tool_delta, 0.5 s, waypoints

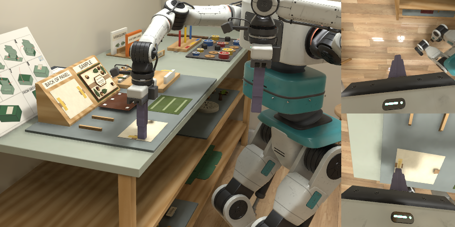R -76 602 1384, -1 100 -1, 31 1 95, 0. L 221 419 1147, 0 100 0, 16 0 99, 0. Base. Camera 626, 1 36 93, 100 -2 0

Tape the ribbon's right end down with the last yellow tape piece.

R541501500499500500500 L500500501500500500500 B500500500
